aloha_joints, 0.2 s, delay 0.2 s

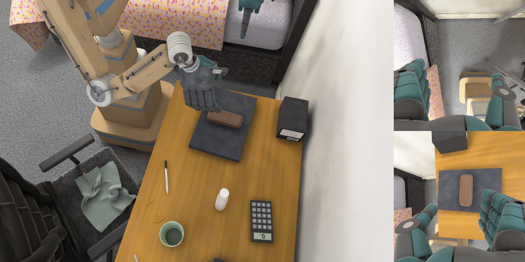R joints 29 35 106 45 -105 117, 588 -309 210, 37 16 -91, -6 -98 -20, 108, tips 0 -69 181, 43 66 184, 14 66 184, -14 66 184, -43 66 184. L joints 50 13 60 15 -106 98, 652 241 96, 0 0 -100, 0 -100 0, 156, tips 0 97 180, 43 -93 183, 14 -93 183, -14 -93 183, -43 -93 183. Torso joints 520. Camera 677 -910 1055, -11 45 -89, 97 24 0
[0.864, 0.231, 1.039, 0.263, -1.857, 1.706, 1.00, 0.000, 0.097, 0.180, 0.043, -0.093, 0.183, 0.014, -0.093, 0.183, -0.014, -0.093, 0.183, -0.043, -0.093, 0.183, 0.514, 0.615, 1.842, 0.779, -1.827, 2.049, 0.69, 0.000, -0.069, 0.181, 0.043, 0.066, 0.184, 0.014, 0.066, 0.184, -0.014, 0.066, 0.184, -0.043, 0.066, 0.184, 0.520]

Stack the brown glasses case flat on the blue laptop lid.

done
